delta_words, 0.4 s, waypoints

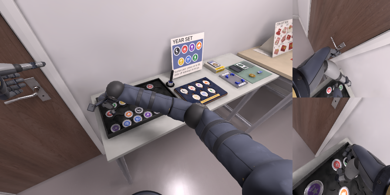R -201 504 395, 0 100 0, -74 0 67, 30, tips 16 16 107, 16 78 108, 7 44 75, -10 40 66, -21 39 59. L -364 211 317, 17 37 91, 91 -40 -1, 96, tips 15 12 123, 21 -106 124, 4 -106 125, -13 -107 122, -28 -104 102. Camera 1424, 0 72 70, 100 0 0

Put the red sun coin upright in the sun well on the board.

R right 2 down 37 near 2 tipaway 0 open 1t500500500i500500500m500500500r499501500l500500500 L right 0
